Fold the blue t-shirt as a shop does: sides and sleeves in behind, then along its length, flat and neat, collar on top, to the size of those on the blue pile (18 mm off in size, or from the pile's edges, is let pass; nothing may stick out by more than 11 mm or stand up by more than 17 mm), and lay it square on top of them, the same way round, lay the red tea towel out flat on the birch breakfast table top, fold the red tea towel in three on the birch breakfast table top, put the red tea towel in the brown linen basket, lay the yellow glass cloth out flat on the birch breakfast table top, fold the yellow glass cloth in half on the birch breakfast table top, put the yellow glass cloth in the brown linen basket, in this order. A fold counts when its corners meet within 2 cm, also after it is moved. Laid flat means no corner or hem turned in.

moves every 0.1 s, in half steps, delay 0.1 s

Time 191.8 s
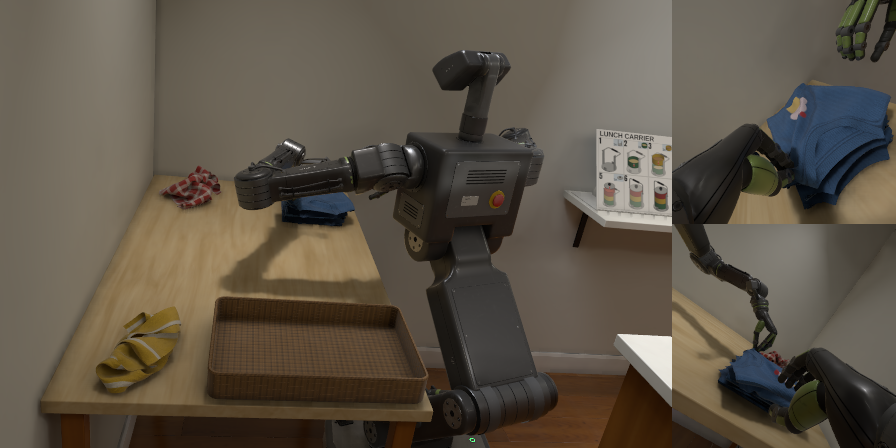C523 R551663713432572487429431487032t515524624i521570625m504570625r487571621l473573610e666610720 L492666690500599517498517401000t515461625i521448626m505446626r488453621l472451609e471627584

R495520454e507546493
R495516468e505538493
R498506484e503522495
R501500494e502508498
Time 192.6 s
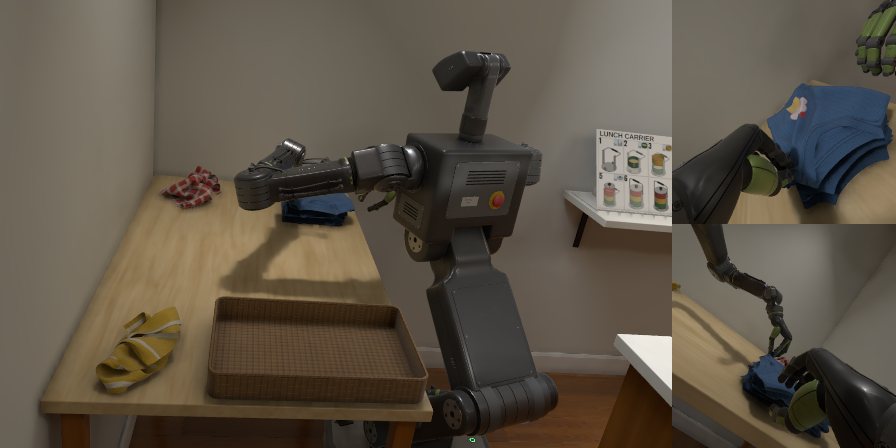C523 R550668703431571486430429486032t515524624i521570625m504570625r487571621l473573610e668622718 L492666690500598517498517402000t515461625i521448626m505446626r488453621l472451609e471627585

R489508496
R481510493
R475512492
R470508490e476526500
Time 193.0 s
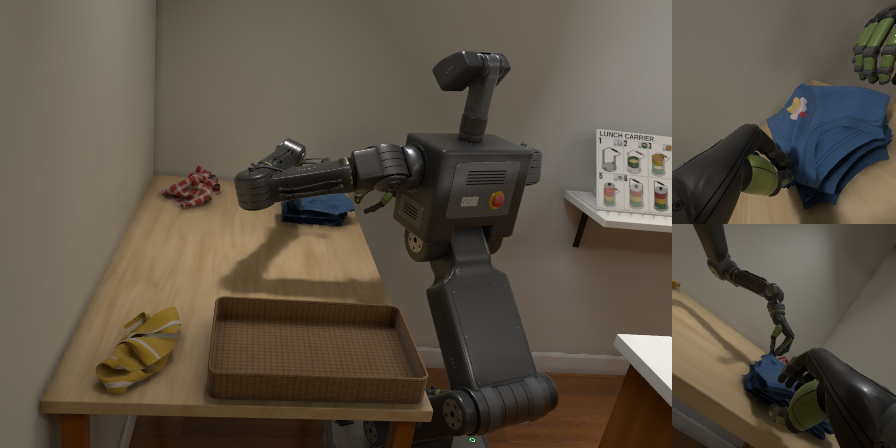C523 R546670702431571486430430486032t515524624i521570625m504570625r487571621l473573610e665624718 L492666690500598517498517402000t515461625i521448626m505446626r488453621l472451609e471627585

R471502492e477528497
R473498494e479524497
R477496493
R483496496
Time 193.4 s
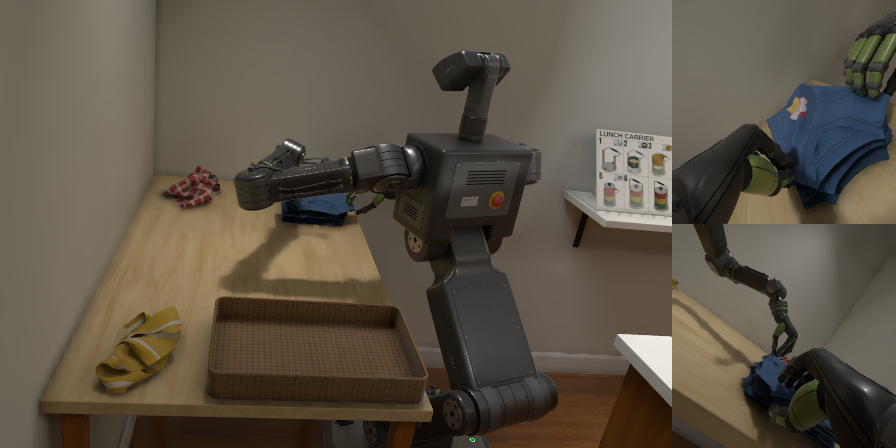C523 R540671701431571485430430486032t515524624i521570625m504570625r487571621l473573610e660629718 L492666690500598517498517402000t515461625i521448626m505446626r488453621l472451609e471627585

R490496497
R496498499
hold
hold
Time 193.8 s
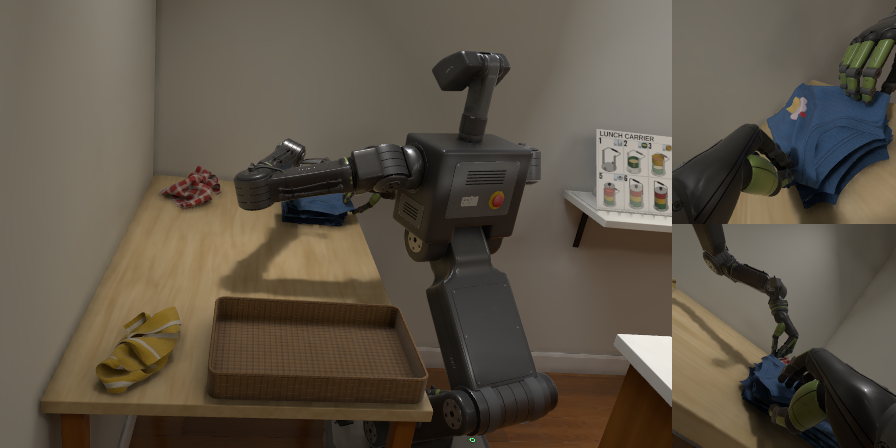C523 R537671700431571486430430486032t515524624i521570625m504570625r487571621l473573610e658630718 L492666690500598517498517402000t515461625i521448626m505446626r488453621l472451609e471627584

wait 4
Rt500505500i500495500m500495500r500495500l500496500
hold
Rt500505500i500495500m500495500r500495500
Rt500504500i500495500m500495500r500495500l500495499
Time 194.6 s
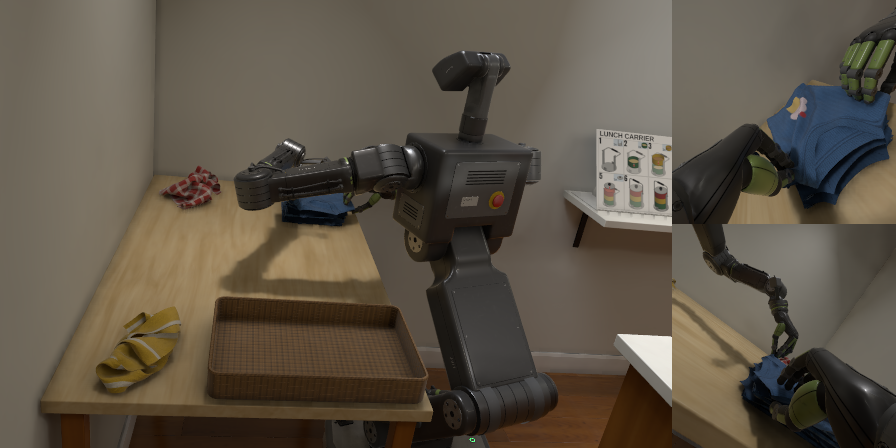C523 R537671700431571486430430486024t515527624i521566625m504566625r487567622l473569610e658630718 L492666690500598517498517402000t515461625i521448626m505446626r488453621l472451609e471627584

Rt500504500i500495500m500495500r500495500l500495500
Rt500504500i500495500m500495500r500495500l500495500
Rt500504500i500495500m500495500r500495500l500495500
Rt500504500i500495500m500495500r500495500l500494500
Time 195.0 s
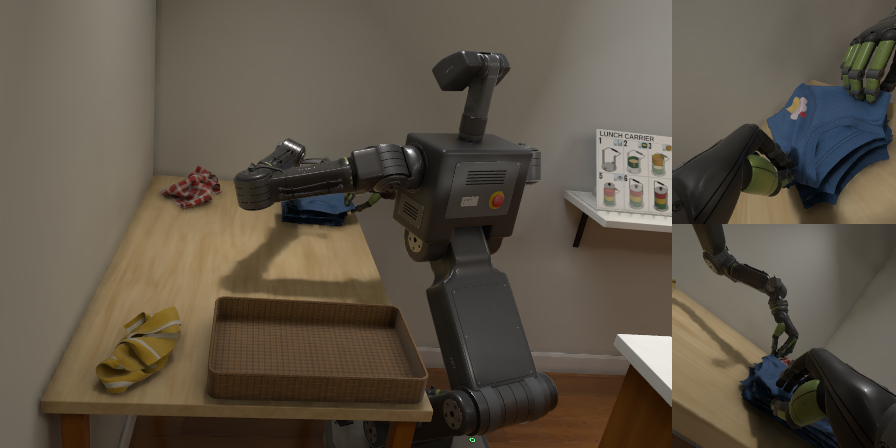C523 R537671700431571486430430486014t515532624i521560625m504560626r487561622l473564610e658630718 L492666690500598517498517402000t515461625i521448626m505446626r488453621l472451609e471627584

Rt500505500i500495500m500494500r500495500l500494500
Rt499505500i500495500m500494500r500495500l500495500
Rt499505500i500494500m500494500r500494500l500494500
Rt500506499i500494499m500494499r500494500l500494500
